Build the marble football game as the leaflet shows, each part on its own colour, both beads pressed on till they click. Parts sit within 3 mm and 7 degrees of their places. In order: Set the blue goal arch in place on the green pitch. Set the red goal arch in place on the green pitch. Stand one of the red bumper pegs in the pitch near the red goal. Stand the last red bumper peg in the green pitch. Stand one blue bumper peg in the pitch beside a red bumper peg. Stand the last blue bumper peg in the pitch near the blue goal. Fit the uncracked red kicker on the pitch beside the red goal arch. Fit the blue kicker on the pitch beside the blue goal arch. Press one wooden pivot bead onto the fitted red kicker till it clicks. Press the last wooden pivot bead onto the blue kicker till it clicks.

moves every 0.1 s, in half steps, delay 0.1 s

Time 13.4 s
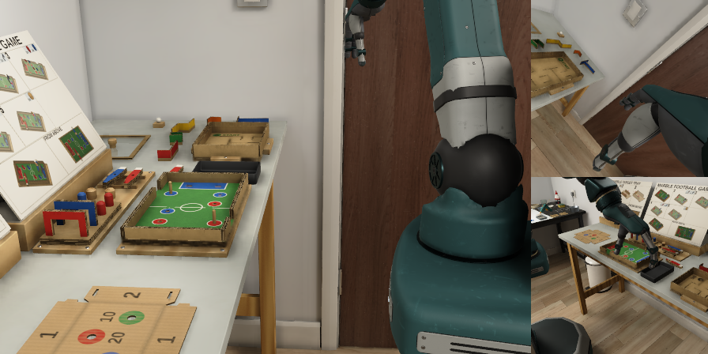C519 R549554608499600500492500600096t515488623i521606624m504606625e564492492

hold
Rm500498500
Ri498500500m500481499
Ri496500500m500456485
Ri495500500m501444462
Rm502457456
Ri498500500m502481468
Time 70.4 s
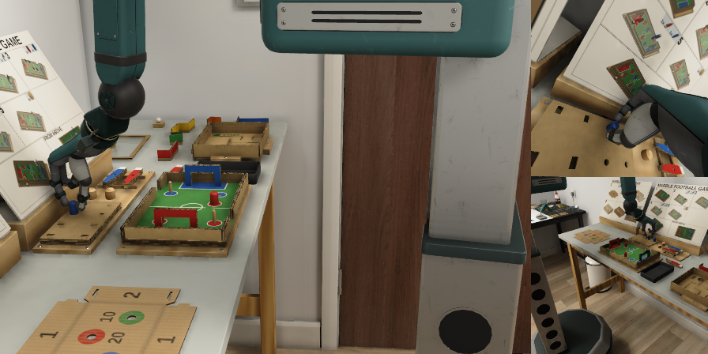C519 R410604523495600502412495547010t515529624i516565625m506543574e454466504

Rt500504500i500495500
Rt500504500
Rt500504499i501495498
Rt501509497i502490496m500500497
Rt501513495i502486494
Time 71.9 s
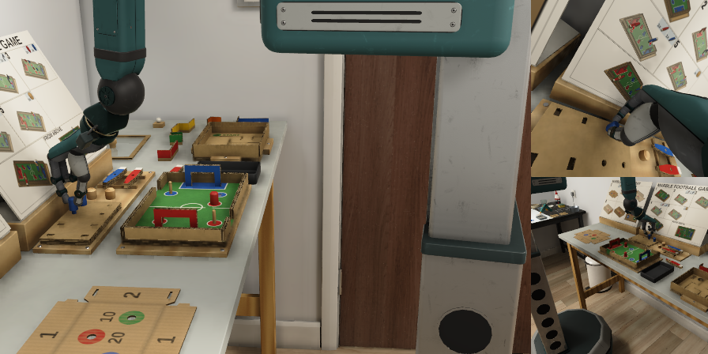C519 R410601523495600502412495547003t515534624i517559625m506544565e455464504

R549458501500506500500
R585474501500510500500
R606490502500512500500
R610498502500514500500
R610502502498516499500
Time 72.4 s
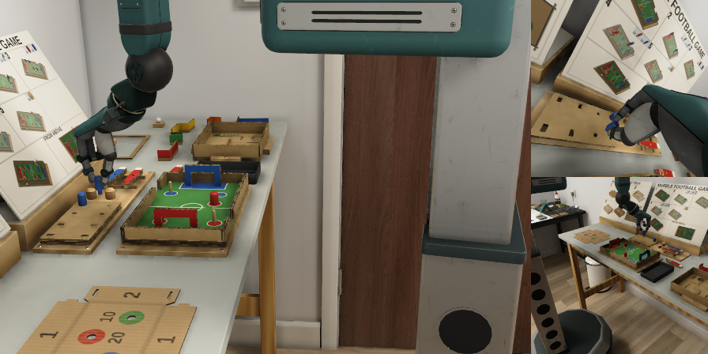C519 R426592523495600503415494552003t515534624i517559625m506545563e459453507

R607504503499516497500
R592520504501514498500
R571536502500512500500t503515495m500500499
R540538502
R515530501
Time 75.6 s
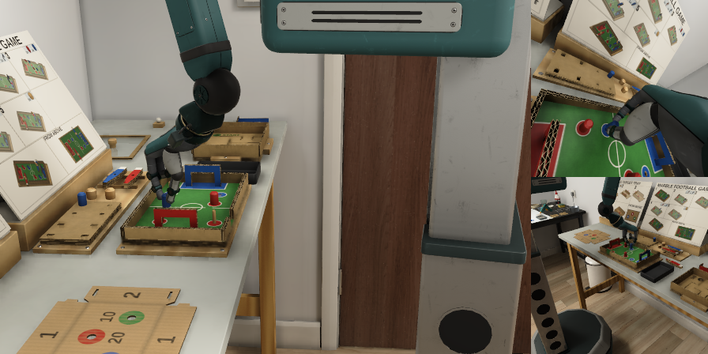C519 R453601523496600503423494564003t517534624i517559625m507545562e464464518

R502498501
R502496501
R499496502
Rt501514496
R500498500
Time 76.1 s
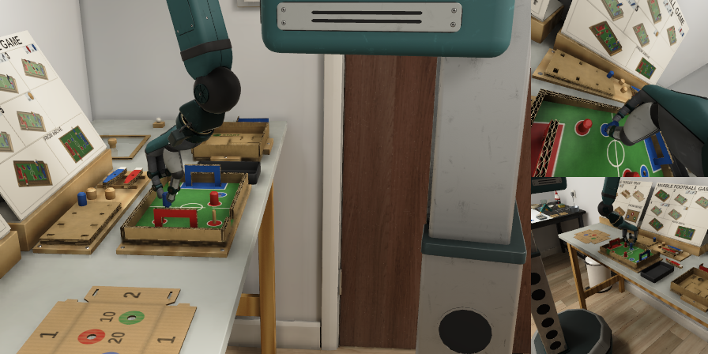C519 R453601523496600504424494564003t517534624i517559625m507545562e465464518

hold
hold
R500504500
R500508500
R500508500
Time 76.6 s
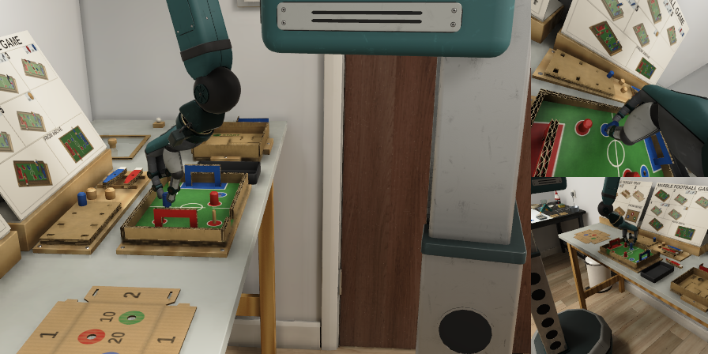C519 R453601523496600503424495564003t517534624i517559625m507545562e465464518

R500508500
hold
hold
hold
R502506501
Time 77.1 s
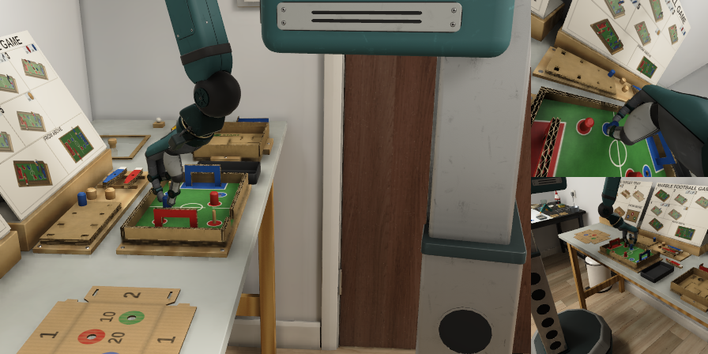C519 R453602523496600503424495564003t517534624i517559625m507545562e464465519

R500512500
hold
R500502500
hold
hold
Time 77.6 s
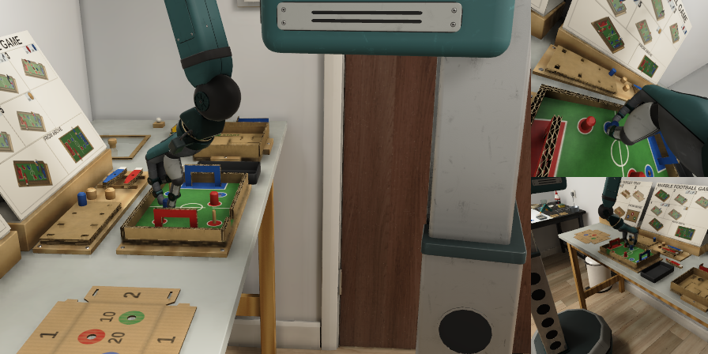C519 R453604523496600504424494564003t517534624i517559625m507545562e464467519

Rt501507498i500492498
Rt499500500i500499500
Rt500498500i500502500
Rt500496500i500504500
Rt500496500
Ri500503500
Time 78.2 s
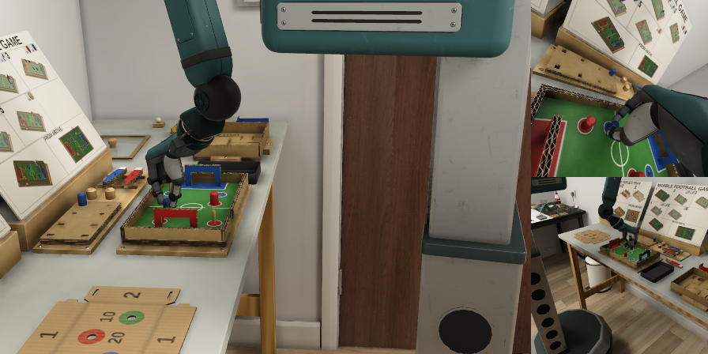C519 R453604523496600504424495564007t517531624i517561626m507545562e464467519

Ri499502500m500499505
Rt499499500i499502500m500498507
Rm500498508
Ri499501500m500500507
Rt499500500
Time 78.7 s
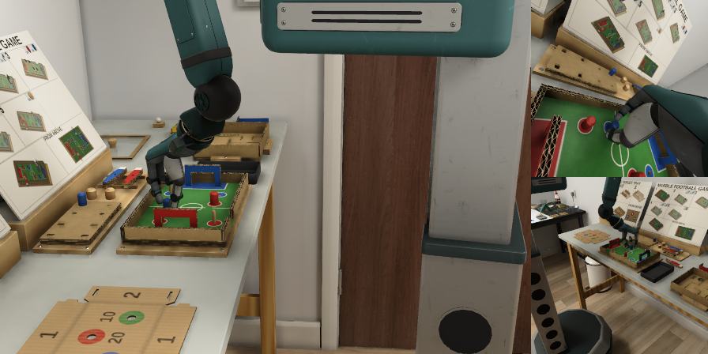C519 R453604523496600504424495564011t516528624i516565626m507543569e464467519

Rm500500502
Rm500500502
R500492500
R500476500
R486460503
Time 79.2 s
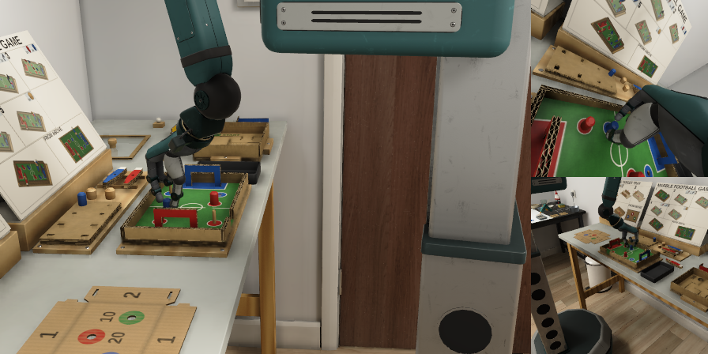C519 R453603523496600503424495564011t515528624i515565626m507543574e464466519

R462452510500496500500
R434460517500492500500
R409480522500490500500
R396494524500488500500
R391498526500490500500
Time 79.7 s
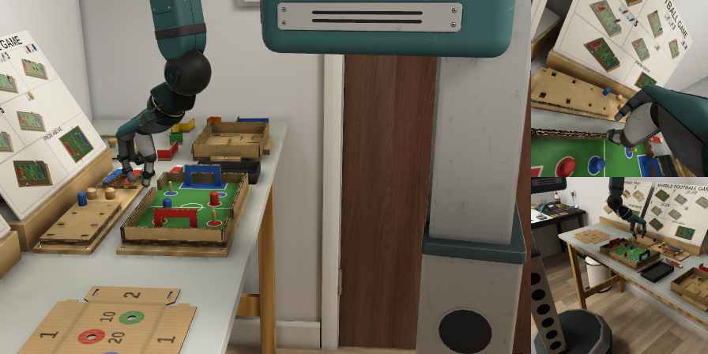C519 R437594527495600503420494559011t515528624i515565626m507543574e463455514

R393500525500490500500
R398500523500492500500
R421508518500494500500
R456522510
R484524503
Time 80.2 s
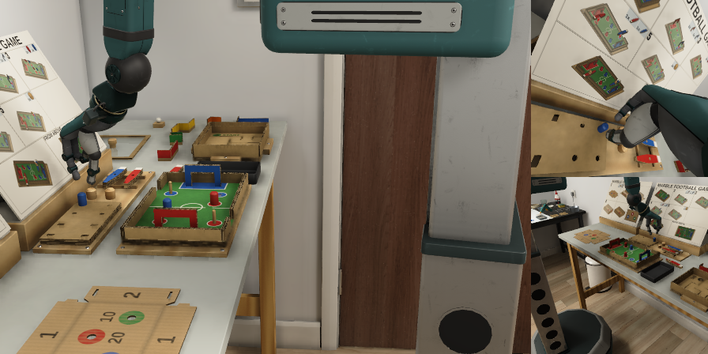C519 R412596533496600503415495553011t515528624i515565626m507543574e459458509

R496514499
hold
R500500500
hold
hold
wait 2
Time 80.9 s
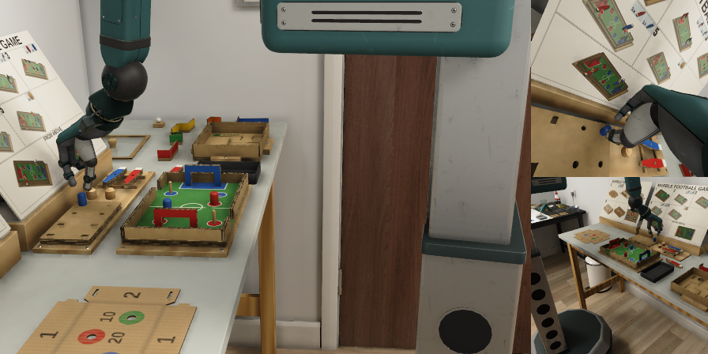C519 R411598534496600503415495553011t515528624i515565626m507543574e458462509

R501510498
R503522499
R502526501
R499522502
R500514500
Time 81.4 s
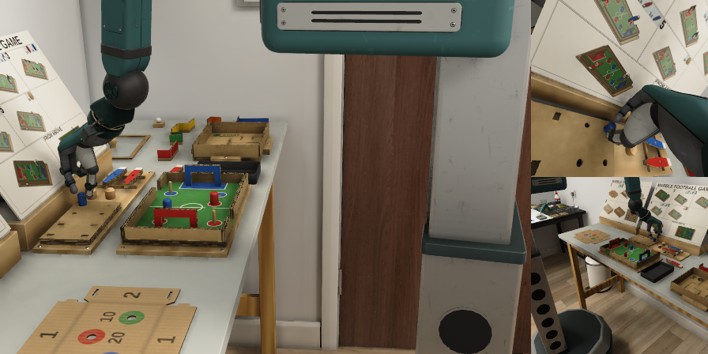C519 R411602534496600503415495553011t515528624i515565626m507543574e458465509

hold
hold
Rt500505500i500494500
hold
Ri501493500
Rt500504500i501493500
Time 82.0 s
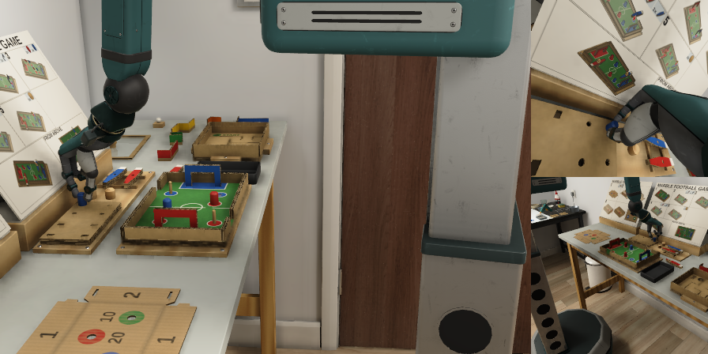C519 R411604534496600503415495553005t515532624i515561626m507543574e457467509

Rt500503499i501495498
Rt501510497i502490496m500500497
Rt501516494i502485493
Rm500500497
Rt502516495i502485495m500500497
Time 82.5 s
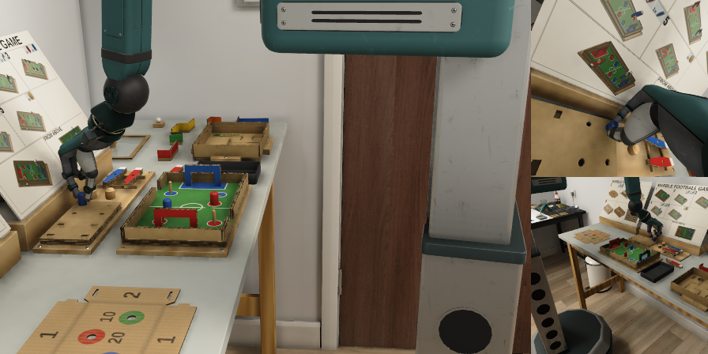C519 R411604534496600503415495553003t515533624i516558625m507543572e457467509

Rm500500497
Rm500500497
Rm500500497
hold
R500498500i503485494m500500497
R500488500
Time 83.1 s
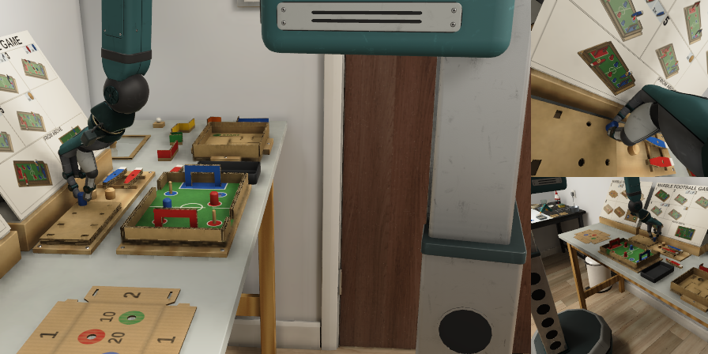C519 R411604534496600503415495553003t515533624i516558626m507544567e457467509

R500476500m500500497
R504462499
R515452501500502500500
R547458506500508500500m500501499
R583474513500512500500
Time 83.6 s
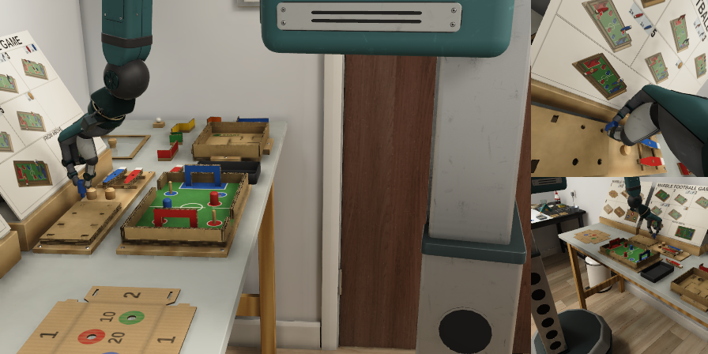C519 R413596534495600503416495554003t515533624i517558625m507544564e459459509

R601488515500516500500
R606496517500518500500
R609500516500518500500
R608500518501520498500
R608502518499522497500
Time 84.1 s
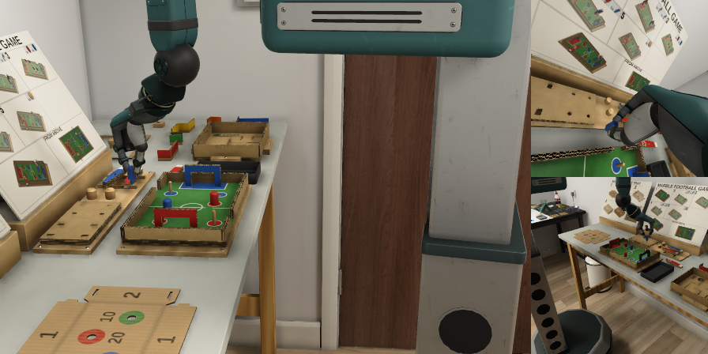C519 R438592537495600504425494565003t515533624i517558625m507545563e467453517

R610502519500524500500t504516495
R610502519500524500500
R606504517501526498500
R590520516501522498500
R568536512501518498500
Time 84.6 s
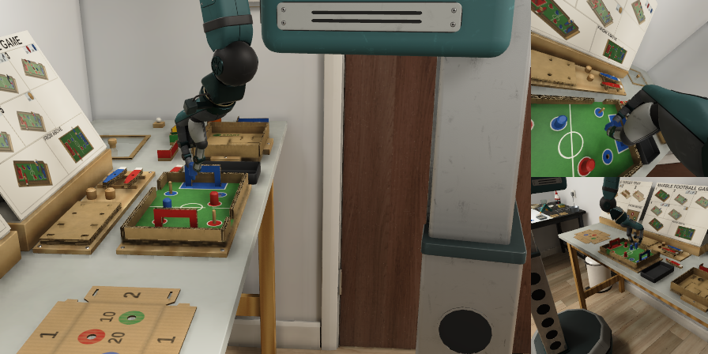C519 R467592541496600504441494580003t516533624i517558625m507545563e480454530

R538536507
R516528504
R506516502
R502506501
hold
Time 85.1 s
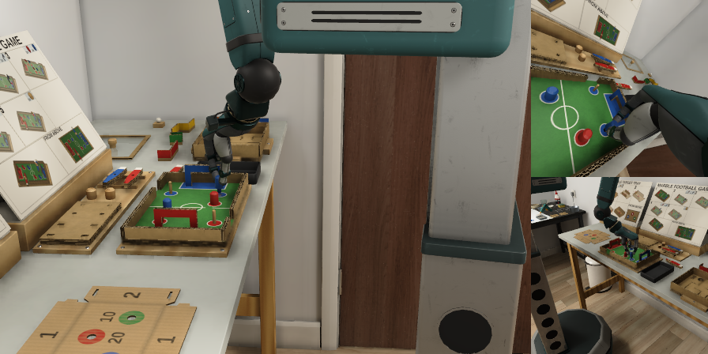C519 R476600543497600505447495585003t516533624i517558625m507545563e485463536

hold
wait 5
R500504500500502500500
R501506503
R501508503
R499508502
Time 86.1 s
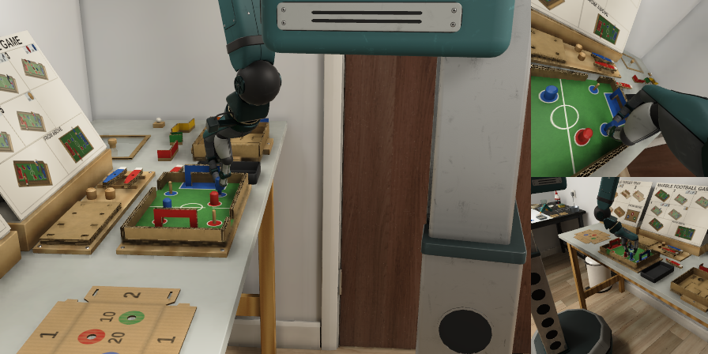C519 R476601543497600504448495585003t516533624i517558625m507545563e485464536

R500506500500500500500
hold
hold
hold
R500506500
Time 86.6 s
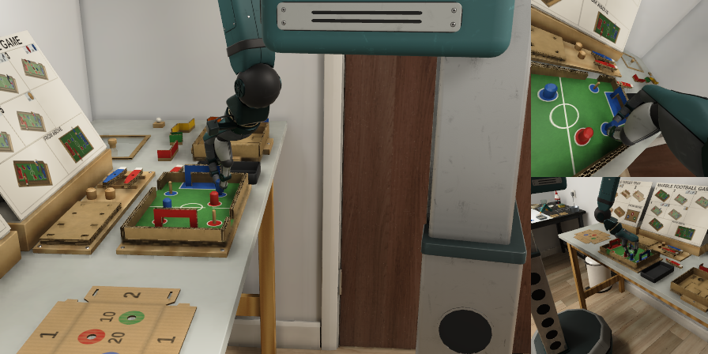C519 R476602543497600504448495585003t516533624i517558625m507545563e485465536

R500512500
hold
R500502500
hold
hold
Rt501508498i500493498
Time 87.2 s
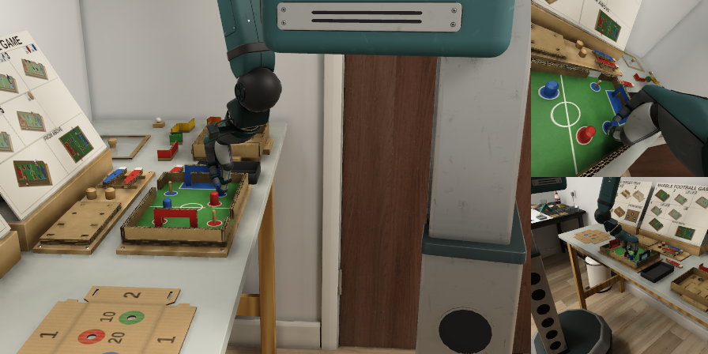C519 R476604543497600504448495585003t516533624i517558625m507545563e485467536

Rt499500500i500499500
Rt500498500i500502500
Rt500496500i500504500
Rt500496500i500504500
Ri500503500
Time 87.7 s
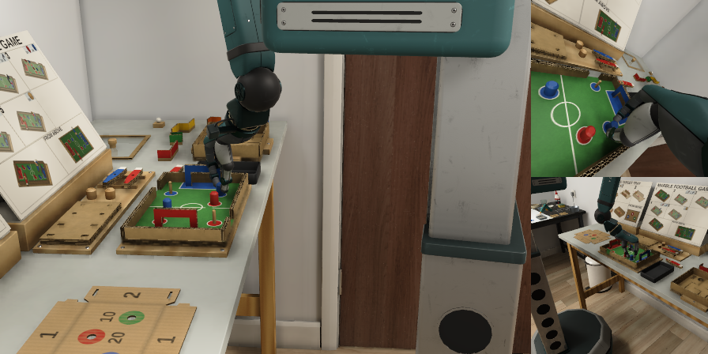C519 R476604543497600504448495585008t516530624i516561626m507545563e485467536

Rt500499500i500503500m500499504
Ri499502500m500499507
Rm500498507
Rt499500500m499500505
Rm499500504
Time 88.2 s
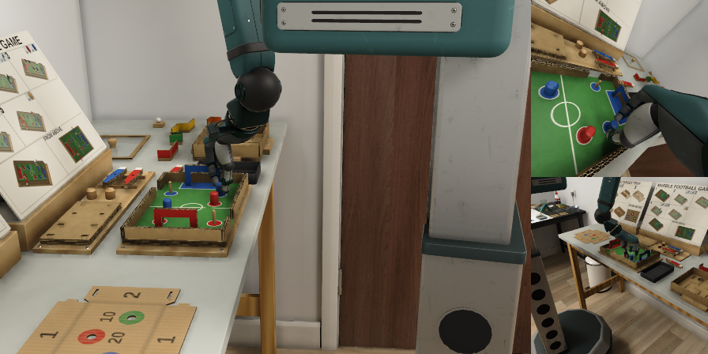C519 R476604543497600504448495585011t516528624i516565626m507543570e485467536

hold
Rm500500502
Rm500501502
hold
R500494500
R500486500
R500472500
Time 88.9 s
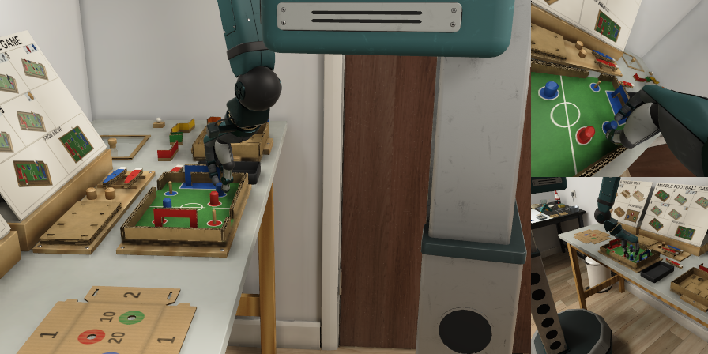C519 R476603543497600504448495585012t515528624i516565626m506544574e485466536

R500458500
R500454500
R500460500
R500474500
R500488500
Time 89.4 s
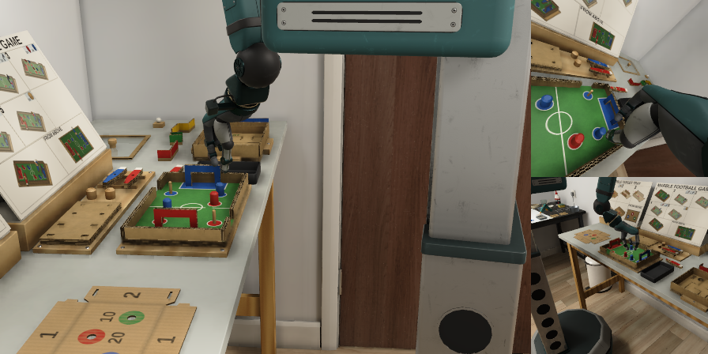C519 R476593543497600505448495585012t515528624i516565626m506544574e486456535

hold
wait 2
Rt500499500i500502500
Rt500491502i500512502m500501509
Rt500477502i501525501m499509531
Rt500468500i504532500m498537548
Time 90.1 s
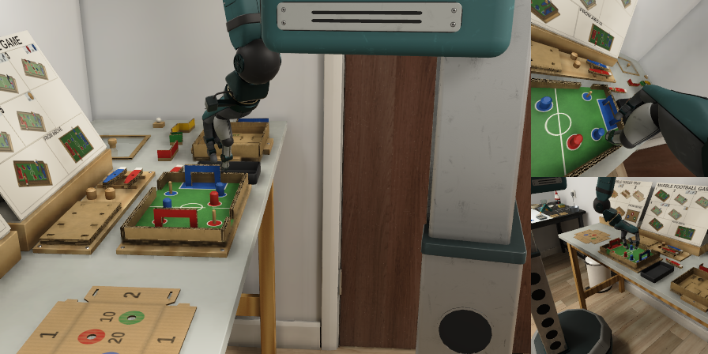C519 R476592543497600504448495585020t515523626i516572627m506544580e486454534

Rt500470497i508529497m499558540
Rt500480496m501553520
Rm502528502
Rm502512499
hold
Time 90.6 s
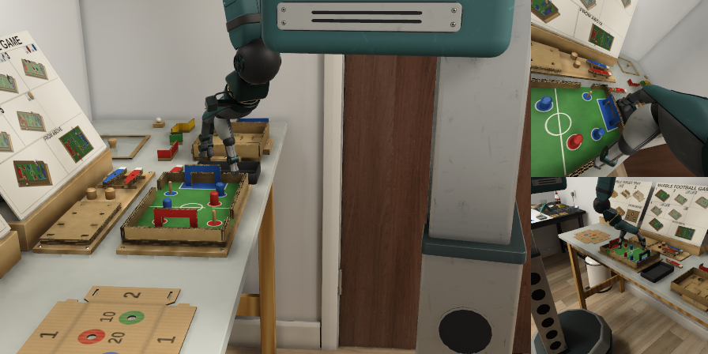C519 R476592543497600504448495585096t515489623i523604625m506603625e486454534

Rt510509501i498501499m498493500
Rt517521502i498497501m497482501
Rt516529502i499483504
Rt513527500i502482504m498484500
Rt510518498i502482503m500483498
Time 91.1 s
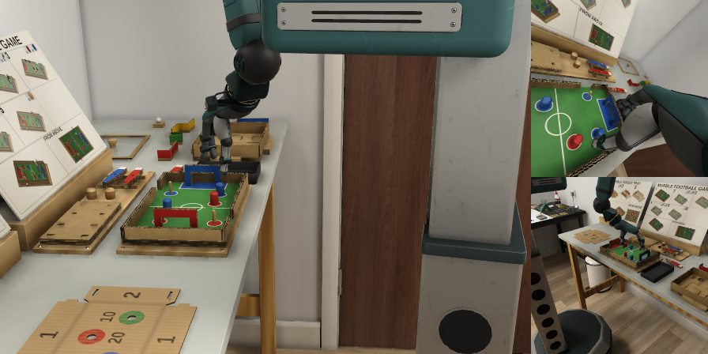C519 R476592543497600504448495585066t531511625i522595627m504589626e486454534

Rt509509498i501482501m501483497
Rt508503498i499482500m501484496
Rt508501498i499482498m501484494
Rt508501498i498482497m501485493
Rt508501498i499487497m501486493
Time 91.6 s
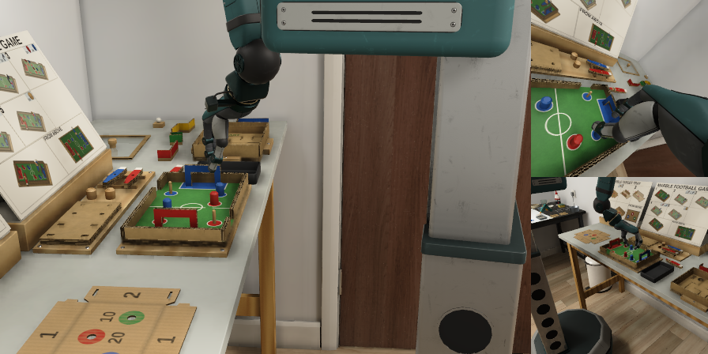C519 R476592543497600504448495585026t545524622i523566628m504563620e486454534

Rt508500498i499488497m500487492
Rt508501497i499492497m500487491
Rt507501497m500488490
R497500501500498500500t507501497i500497498m500489490
R488498509501488492500t507500497i500497498m500490489
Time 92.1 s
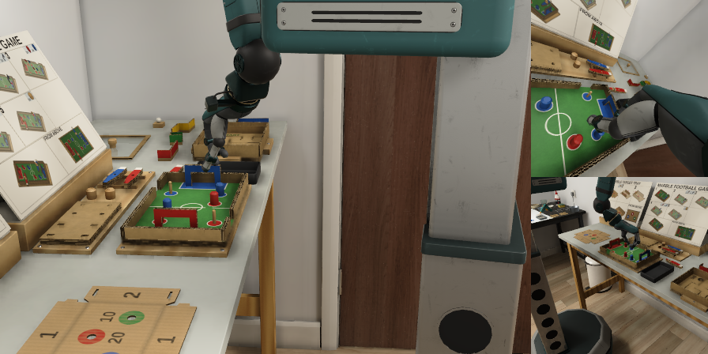C519 R476592543497600504448495585007t557525618i521551624m505543607e486454534

R477498515502476484500t507500497i500497497m500491488
R465498526503464474500t506501497i499497497m500492488
R454498532503454467500t506501497i500497498m501493488
R448496532504448465500t506501497i500498499m501495488
R446496532503446467500t506501497m500497490
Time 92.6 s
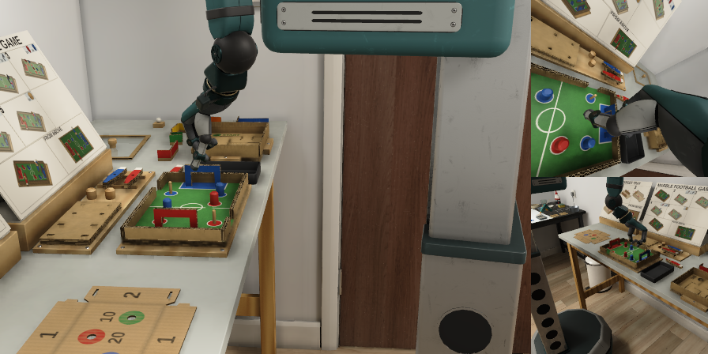C519 R468592549516598509424507565000t566526614i521546620m505530588e484450531

R446498532503444467500t505501498m500500493
R446500532503442467500t503501498m500501494
R445502529503442469500m500502495
R444502526504442472500m500502495
R444502525503442474500m500502496
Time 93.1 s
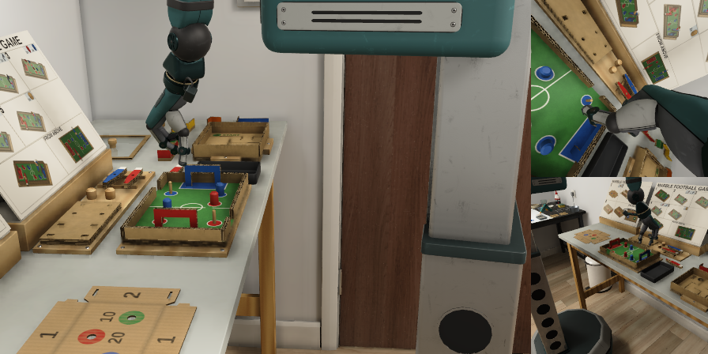C519 R455591559536590527407531519000t572527611i521545620m506530577e478448526

R445504523501442473500m500503496
R445506523501442475500m500503496
R445506523500440477500m500503496
R448506521500440477500m500503496
R450506520497440478500m500503496
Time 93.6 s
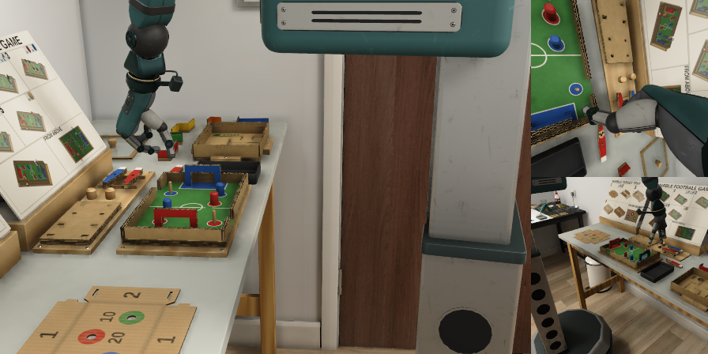C519 R441592566535580548421553470000t572527610i521545620m506534570e472455524

R450506520497440478500m500503496
R450506520497438480500m500503497
R453510519496440482500m500504497
R458516517495444483500
R470528513496460488500
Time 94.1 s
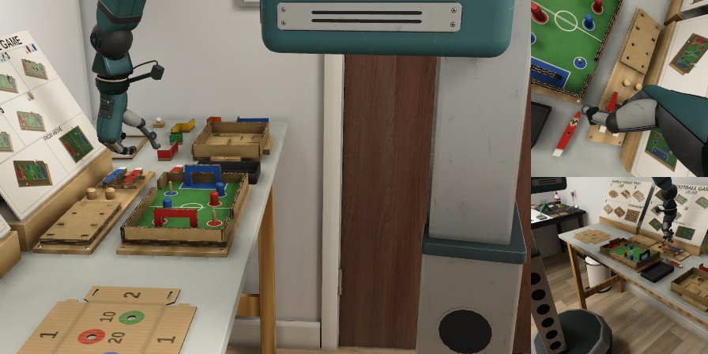C519 R427594572519577561460563433000t572527610i521545620m505540564e467467522

R483536507498478495500
R493524502501490498500
R500508500500496500500
hold
R500500500
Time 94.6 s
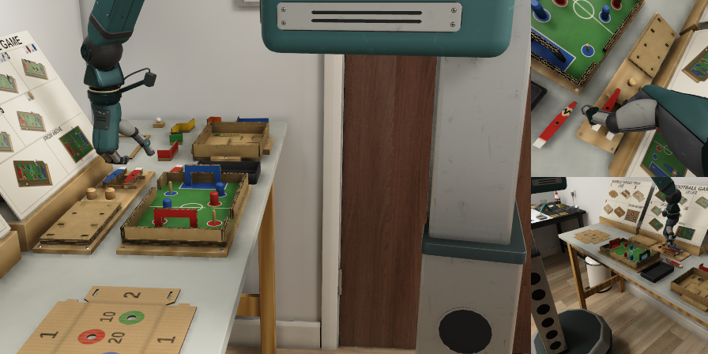C519 R423600573512578562474563427001t572527610i521545620m505541564e466477522

Rt499489501
Rt496504503
Rt491522501
Rt491527499
Rt491527495
Rt494517495
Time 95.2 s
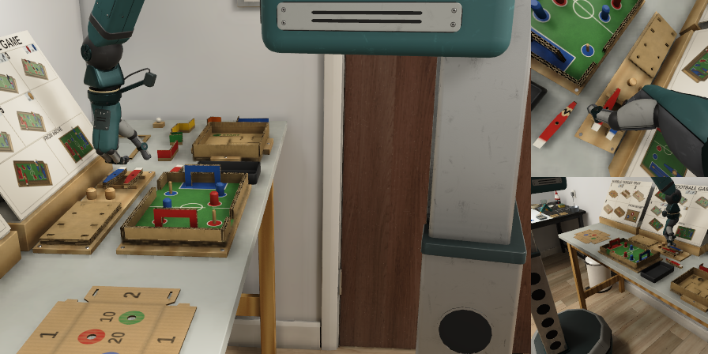C519 R423600573512578562474563427000t565541613i521545620m505541564e466477522

hold
hold
Rt499501500
hold
hold
R500512500t500498501
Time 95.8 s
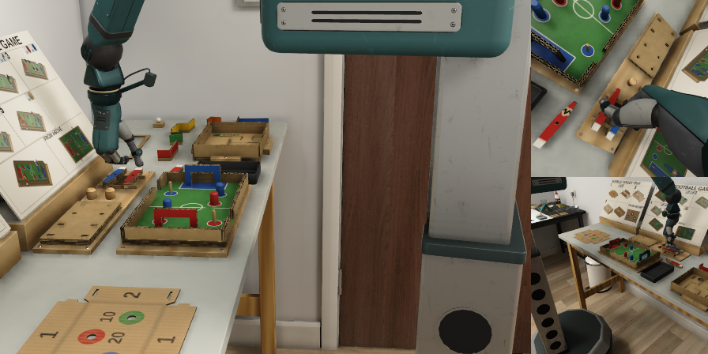C519 R423600573512578562474563427000t559557608i521545620m505541564e466477522

R501524503
R501530503
R502528501
R500524500t500499500
R500518500
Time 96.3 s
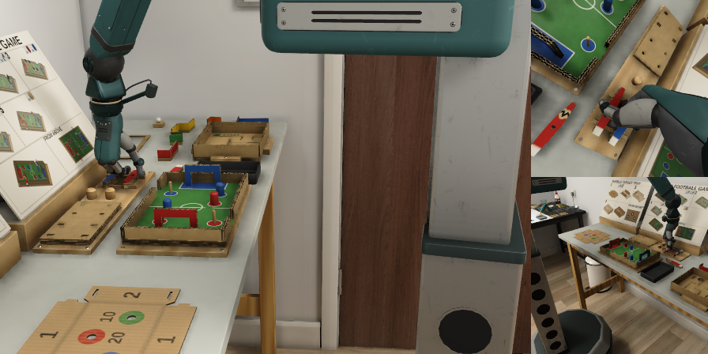C519 R424606573512578562474563427000t559556609i521545620m505541564e466483522

R500510500
hold
Rm500500501
hold
Rt496500502m500500502
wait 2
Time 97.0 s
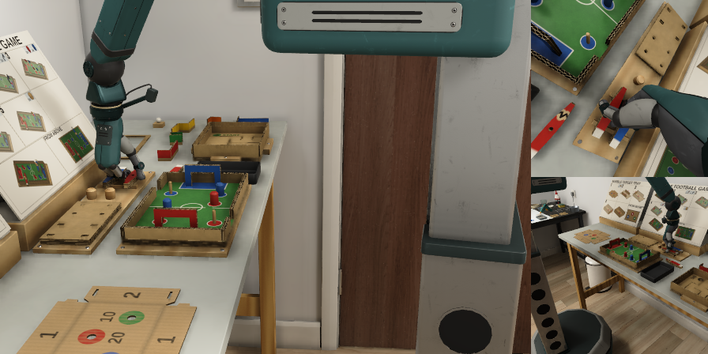C519 R424608573512578562474563427000t557555610i521545620m505540564e466485522

Rt496500502
Rt496498502m500500501
Ri500501500
Rt496498502
Rt496498502
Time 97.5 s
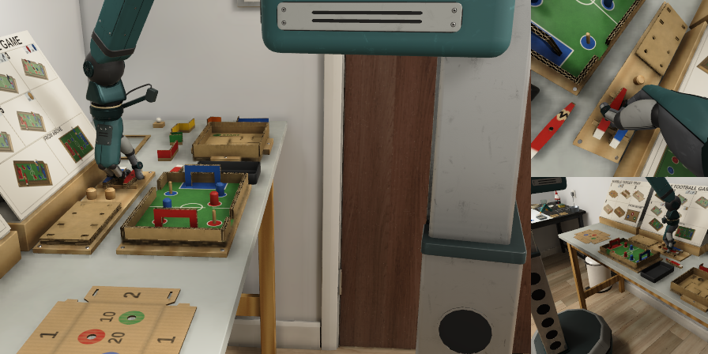C519 R424608574512578562474563427000t553553612i521545620m505540564e466485522

Rm500501500
Rt496498502
hold
hold
R500486500
R503468499500502500500
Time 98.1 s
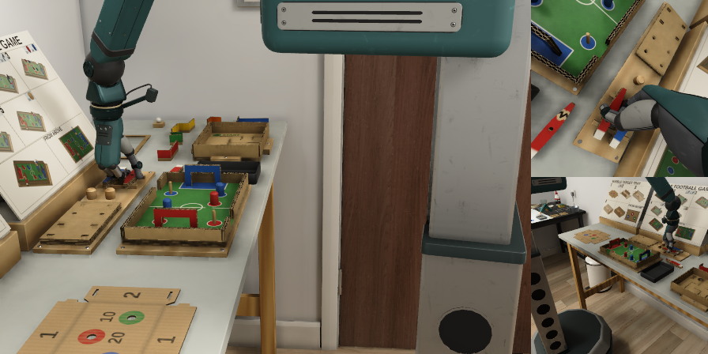C519 R424608573512578562474563427000t552552613i520545619m505540564e466485522

R506442494500506500500
R517428483498514499500
R538446460496532501500
R558476440496550501500
R568492429494556500500
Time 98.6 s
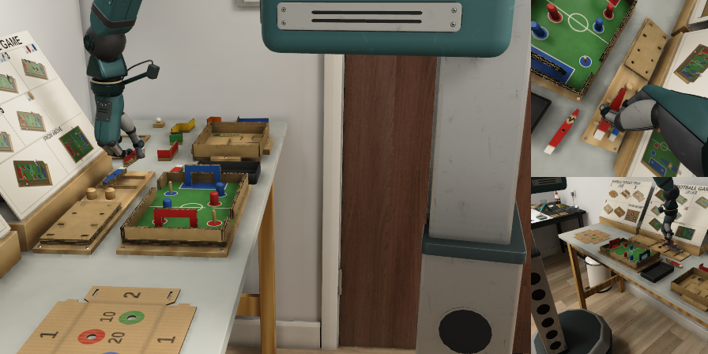C519 R428595569519578559465562430000t552552613i520545619m505540564e466468521

R571498428494558500500
R571500428494558500500
R571500428494558498500
R569500427494556498500
R569502427496556499500
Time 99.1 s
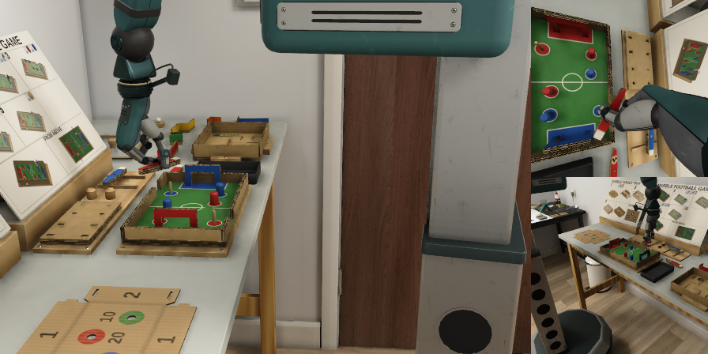C519 R448594549546580538433559455000t552552613i520545619m505540564e469455520

R569502427496556499500
R569500427496556499500
R569500427496556499500
R570502425496556499500
R566506430497552497500
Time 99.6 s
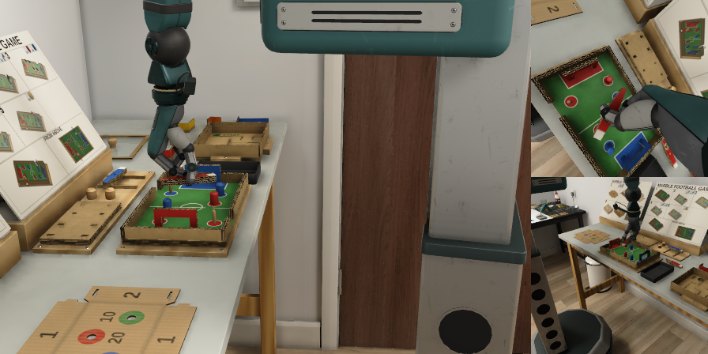C519 R467594528559581507420559493000t552552613i520545619m505540564e471448519

R557514436497546497500
R537526458499530497500
R517532483498512499500
R504522495500504500500
hold
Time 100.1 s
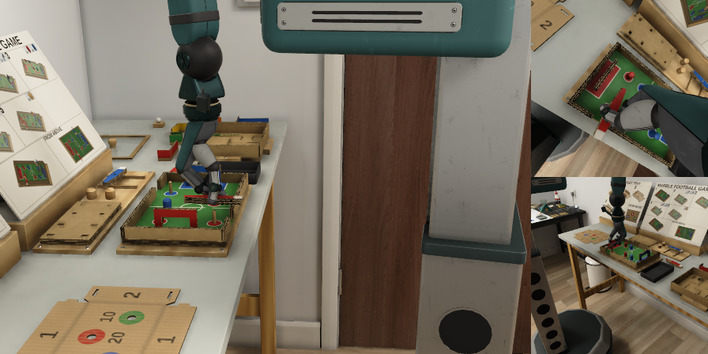C519 R479599514559580486422560519000t552552613i520545619m505540564e471452520

hold
hold
hold
hold
hold
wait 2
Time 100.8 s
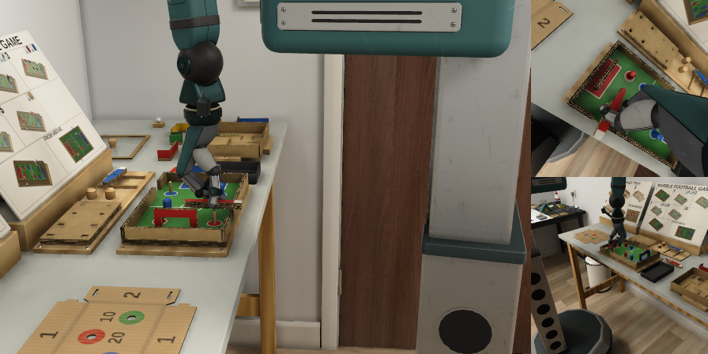C519 R479600513558580486422560519000t552552613i520545619m505540564e470453520

R502504501500504500500
R503508499500506500500
R503510499
R501510498500502500500
R500512500
R500514500
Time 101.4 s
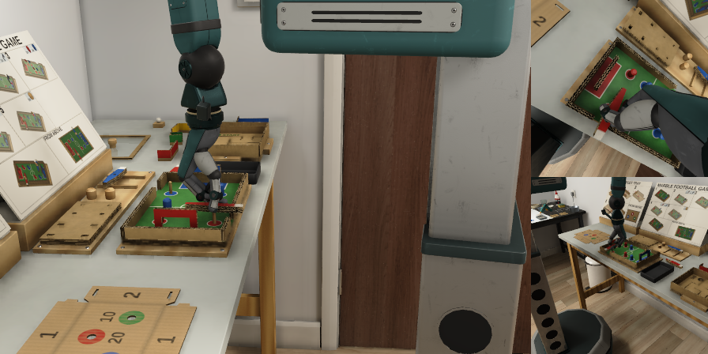C519 R479602513558580484423560522000t552552613i521545620m505540564e470454521

R500516500
R500518500
R500518500
R500516500
R499510502
